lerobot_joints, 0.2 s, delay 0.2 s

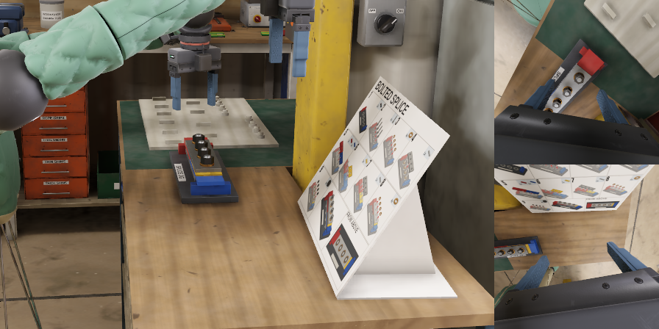R joints 162 73 -134 87 -74 116 -169, 604 -712 332, 0 0 -100, 0 -100 0, 110. L joints 101 6 -76 103 -76 101 -150, 558 -233 153, 0 -1 -100, 94 33 0, 80. Torso joints 478. Camera 164 -1978 581, 27 91 -30, 96 -28 3
{"right_j1.pos": 161.6, "right_j2.pos": 72.8, "right_j3.pos": -133.9, "right_j4.pos": 87.1, "right_j5.pos": -73.6, "right_j6.pos": 116.4, "right_j7.pos": -169.5, "right_grip.pos": 100, "left_j1.pos": 101.0, "left_j2.pos": 5.8, "left_j3.pos": -76.5, "left_j4.pos": 103.4, "left_j5.pos": -76.3, "left_j6.pos": 100.8, "left_j7.pos": -150.3, "left_grip.pos": 73, "t1.pos": 478.3}

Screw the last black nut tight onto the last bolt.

{"right_j1.pos": 161.5, "right_j2.pos": 72.7, "right_j3.pos": -133.9, "right_j4.pos": 87.0, "right_j5.pos": -73.5, "right_j6.pos": 116.3, "right_j7.pos": -169.6, "right_grip.pos": 100, "left_j1.pos": 107.0, "left_j2.pos": 6.8, "left_j3.pos": -76.1, "left_j4.pos": 104.3, "left_j5.pos": -69.9, "left_j6.pos": 100.2, "left_j7.pos": -149.2, "left_grip.pos": 73, "t1.pos": 478.1}
